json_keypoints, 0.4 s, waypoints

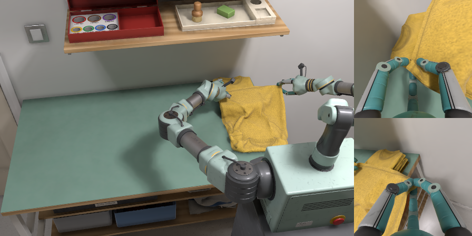R 749 -210 860, 68 56 -47, 12 -72 -69, 0, tips 0 -4 148, 5 4 148, -10 7 148. L 729 88 870, 64 -48 -59, -68 -72 -15, 21, tips 0 17 147, 16 -9 147, -16 -9 147. Base. Camera -551 503 1993, 70 -11 -70, -14 -99 1
{"right": {"points": [668.0, -277.8, 916.6, 748.2, -203.0, 867.1, 750.6, -217.3, 853.3], "thumb": [0.0, -4.3, 148.1], "index": [5.1, 4.4, 147.6], "middle": [-10.2, 7.1, 148.2]}, "left": {"points": [651.9, 145.5, 941.3, 715.5, 73.0, 867.0, 742.9, 102.2, 873.1], "thumb": [0.0, 17.3, 146.9], "index": [16.3, -9.3, 147.0], "middle": [-16.1, -9.4, 146.9]}, "base": [0.0, 0.0, 0.000]}

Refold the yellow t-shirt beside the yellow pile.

{"right": {"points": [668.2, -277.8, 916.5, 746.1, -189.1, 880.3, 753.1, -231.2, 839.9], "thumb": [0.0, 24.7, 127.5], "index": [-25.8, -14.9, 118.0], "middle": [23.8, -14.1, 119.1]}, "left": {"points": [650.6, 146.6, 937.9, 720.1, 80.5, 864.9, 735.7, 97.0, 868.4], "thumb": [0.0, 7.6, 147.0], "index": [8.4, -4.7, 147.1], "middle": [-8.3, -4.8, 147.0]}}
